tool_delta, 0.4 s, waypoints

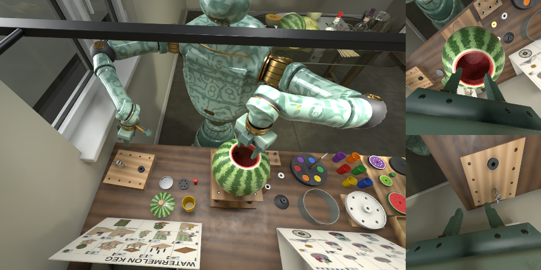R -327 702 453, -28 96 4, -18 -1 -98, 50. L 154 518 298, 0 100 -1, 65 -1 -76, 50. Base. Camera 877, 1 83 56, 100 -1 0

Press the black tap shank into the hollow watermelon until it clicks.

R511514511516505565500 L500500500
